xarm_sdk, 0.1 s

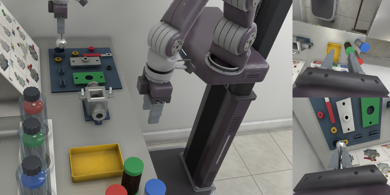R 555 -250 1007, 1 0 -100, 6 100 0, 12. L 357 366 1112, -1 0 -100, -2 100 0, 43. Base. Camera 607 945 1698, -28 -71 -65, -96 25 14
right.set_servo_cartesian([555.1, -250.0, 1006.6, -179.9, 0.7, 176.4])
right.set_gripper_position(104)
left.set_servo_cartesian([356.9, 365.7, 1112.2, 179.7, -0.3, -179.1])
left.set_gripper_position(389)
base.move(0.0, 0.0, 0.0)

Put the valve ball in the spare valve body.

right.set_servo_cartesian([539.7, -198.0, 1016.7, -179.9, 0.6, 176.9])
right.set_gripper_position(3)
left.set_servo_cartesian([357.2, 365.9, 1112.1, 179.8, -0.3, -179.1])
base.move(-0.1, 0.0, 0.0)
